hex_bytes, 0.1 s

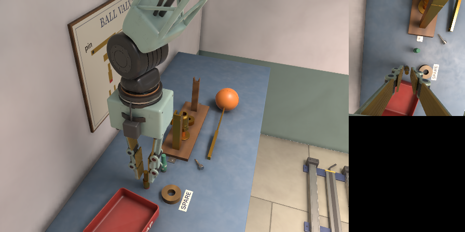R -62 577 488, 0 100 0, 95 0 -32, 25. Camera 645, 1 63 78, 100 -2 0

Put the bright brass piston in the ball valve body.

800800800800800800FFF
